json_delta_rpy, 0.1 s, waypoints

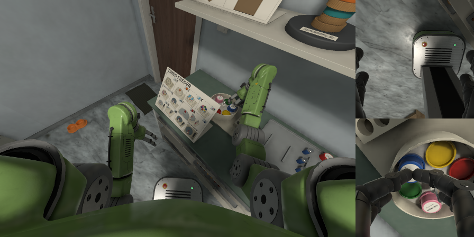R 617 -352 129, 13 4 -99, -36 93 -1, 0, tips 18 -9 142, 18 5 140, -18 41 147, -18 -41 147. L 324 212 129, 0 0 -100, 0 -100 0, 126, tips 18 74 147, 18 -74 147, -18 -74 147, -18 74 147. Base. Camera 101 3 731, 53 3 -85, 6 -100 0

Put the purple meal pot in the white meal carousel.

{"right": {"position": {"x": -42.7, "y": -42.5, "z": -5.5}, "rotation": {"roll": -0.1, "pitch": 0.8, "yaw": 0.6}, "thumb": {"thumb_x": 0.0, "thumb_y": 0.3, "thumb_z": -0.5}, "index": {"index_x": 0.0, "index_y": -0.1, "index_z": -0.3}, "middle": {"middle_x": 0.0, "middle_y": -0.3, "middle_z": 0.0}, "ring": {"ring_x": 0.0, "ring_y": 0.3, "ring_z": 0.0}}, "left": {"position": {"x": 0.6, "y": 0.5, "z": -0.3}, "rotation": {"roll": 0.0, "pitch": -0.1, "yaw": 0.0}}, "base": {"forward": 0.2, "left": 0.1, "turn_left": 0.0}}
